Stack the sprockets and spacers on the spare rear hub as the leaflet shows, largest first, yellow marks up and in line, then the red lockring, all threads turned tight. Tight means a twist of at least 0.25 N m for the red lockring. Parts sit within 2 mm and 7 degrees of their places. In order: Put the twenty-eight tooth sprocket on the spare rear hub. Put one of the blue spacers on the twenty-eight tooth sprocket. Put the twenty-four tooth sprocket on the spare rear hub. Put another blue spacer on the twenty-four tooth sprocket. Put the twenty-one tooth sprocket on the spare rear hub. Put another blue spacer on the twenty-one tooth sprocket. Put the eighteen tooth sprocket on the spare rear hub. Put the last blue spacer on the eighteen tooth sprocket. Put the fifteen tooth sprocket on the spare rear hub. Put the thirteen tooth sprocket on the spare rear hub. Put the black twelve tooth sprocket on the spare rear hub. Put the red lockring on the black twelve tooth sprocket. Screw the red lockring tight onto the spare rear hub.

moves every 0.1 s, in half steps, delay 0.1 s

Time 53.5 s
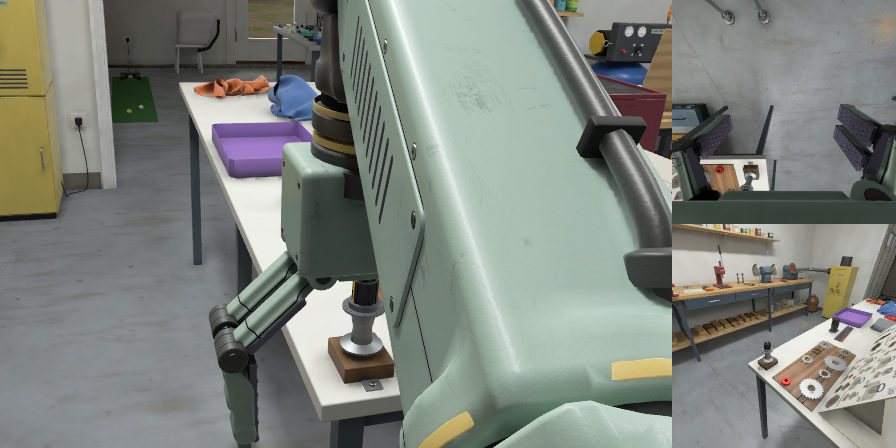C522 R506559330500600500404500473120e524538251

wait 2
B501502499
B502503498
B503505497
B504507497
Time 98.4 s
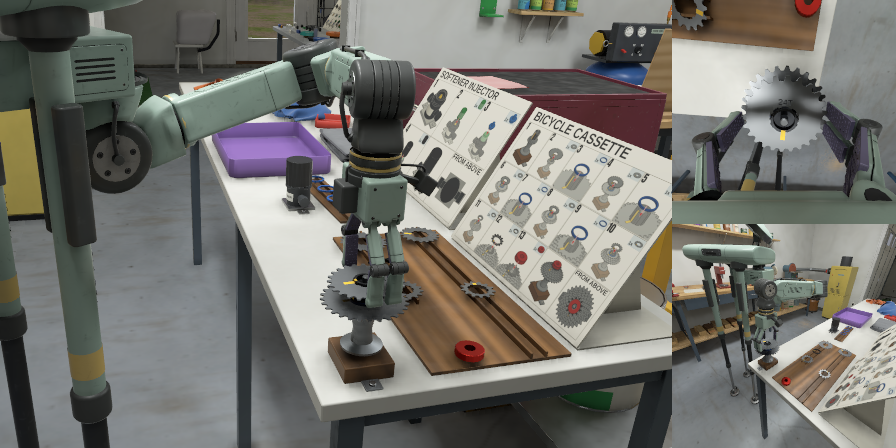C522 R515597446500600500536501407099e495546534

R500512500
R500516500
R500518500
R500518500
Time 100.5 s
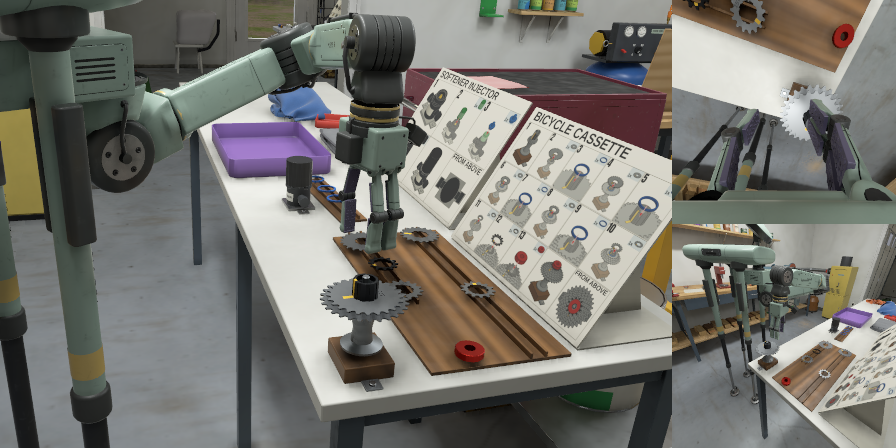C522 R514586464498600498559499419058e483542548

R495510613503470500500e423510570
R497512612500472500500e422518566
R497516609500472500500e421520558
R495520610501470502500e420524554
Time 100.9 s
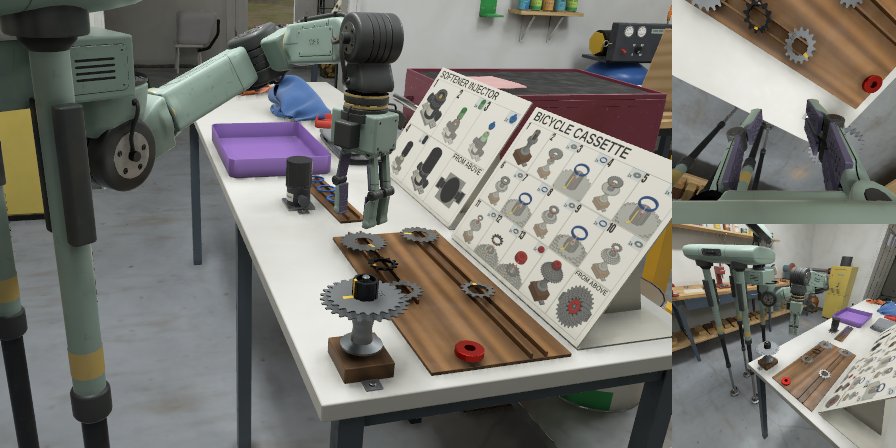C522 R513588488499600498574499433055e466545564

R494522612503470500500e420522546
R495522610503470500500e419514538
R496522607503472500500e413488528
R497522609503472500500e413482522
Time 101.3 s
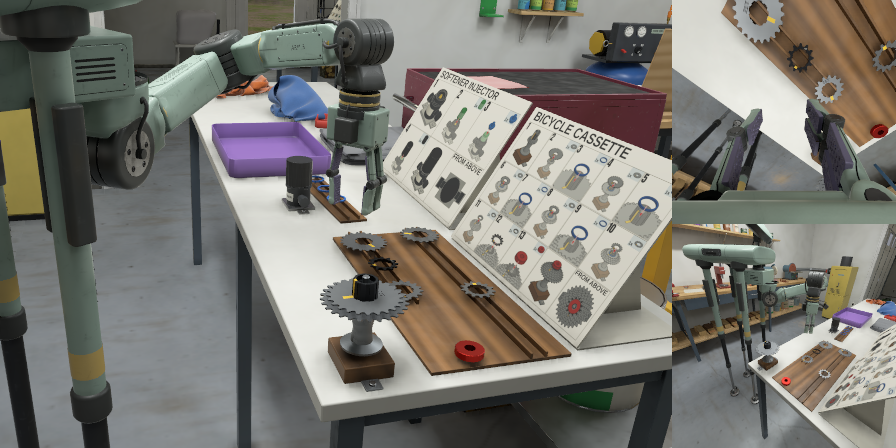C522 R512592511499600498587500451055e449550574

R495520610502470499500e424498519
R495520610500470500500e434516518
R496522607501470502500e445516513
R495522610503470500500e448516511
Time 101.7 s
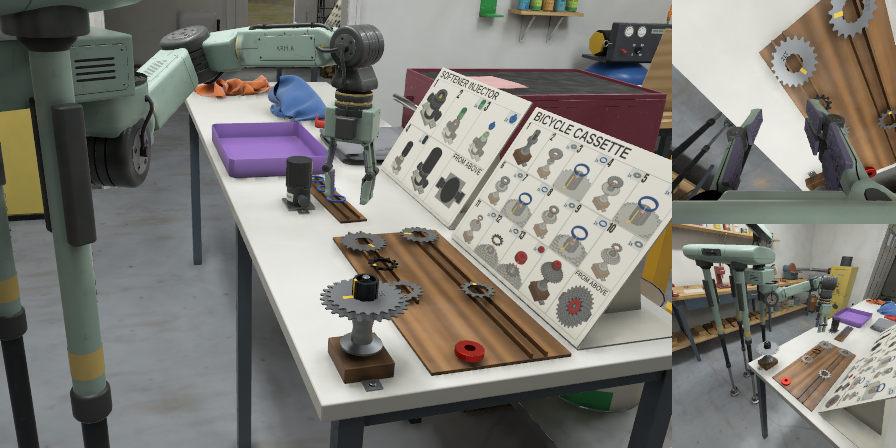C522 R511597534500600498596500471055e433549578

R495520610502470499500e454516508
R496520607502472499500e463514506
R495522610503472500500e471512504
R496522607503472500500e476510503
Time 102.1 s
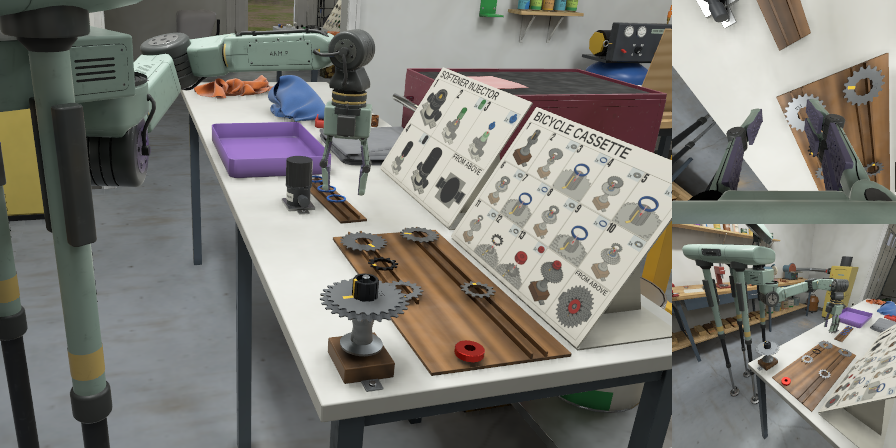C522 R510601558500600498600500492055e423553580

R497522609503470500500
R495522610503470500500
R496522607502470499500
R496526605502470499500e500514503
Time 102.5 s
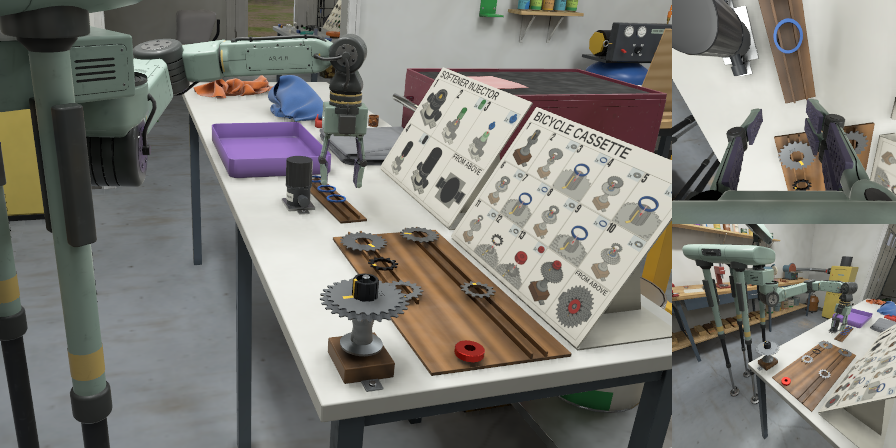C522 R508606580500600499599501514055e419556580

R498532589503474500500e504512502
R498536568503478500500e507512502
R500534537502486499500
R500528516502492499500
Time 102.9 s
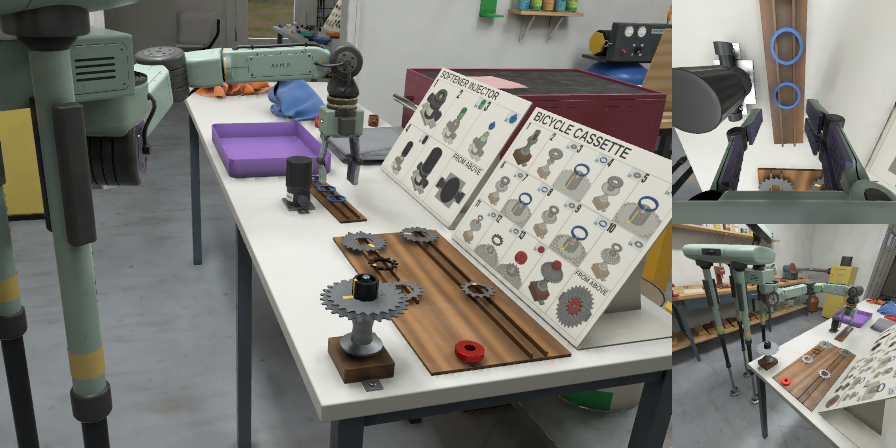C522 R507612600500600499595501533055e420559581

R503518503
R502510499
hold
R500502500
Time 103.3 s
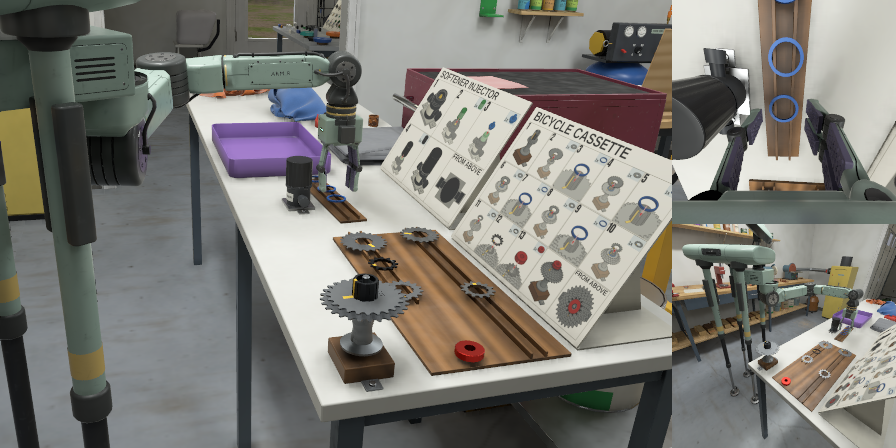C522 R507617602500600500593500536055e419562581

hold
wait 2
R500510500
R500518500
R500524500
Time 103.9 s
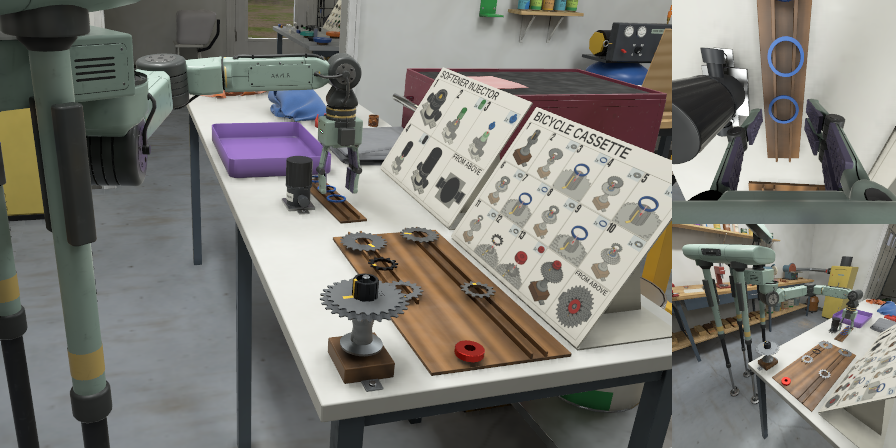C522 R507618602500600500593500536055e419562581

R500522500
R500514500
hold
hold
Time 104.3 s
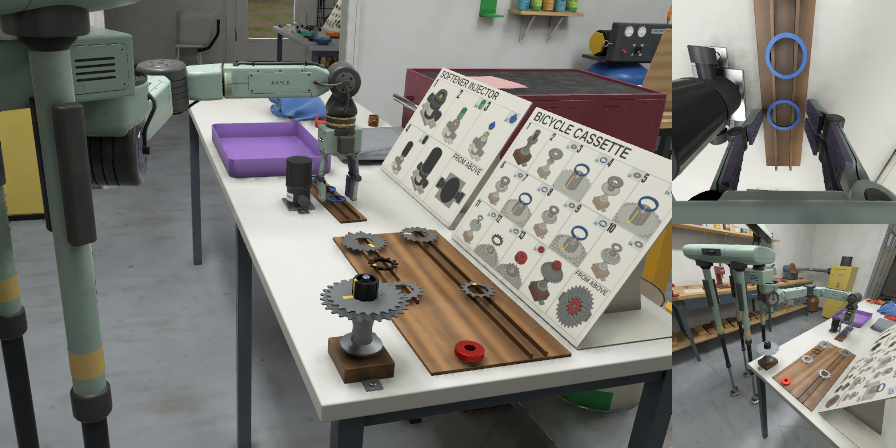C522 R507622602500600500593500536055e419565581

R500500500500500500481
hold
hold
hold
hold
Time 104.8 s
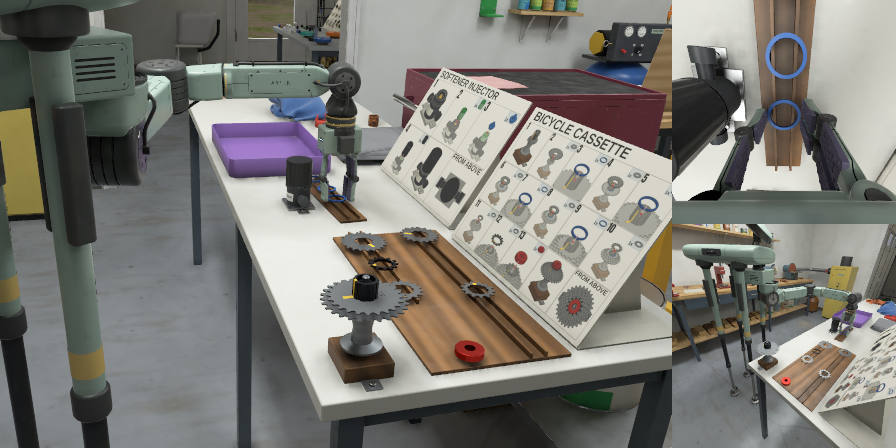C522 R507622602500600500593500536042e419565581

hold
R500500500500500500494
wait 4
R500488500
R502476499
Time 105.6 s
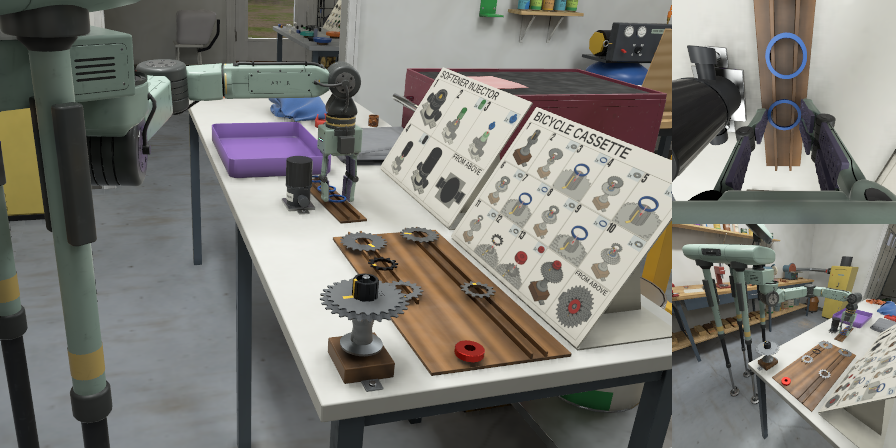C522 R507622602500600500593500536041e419565581

R502460490e503472497
R506450476
R513454448
R521466423
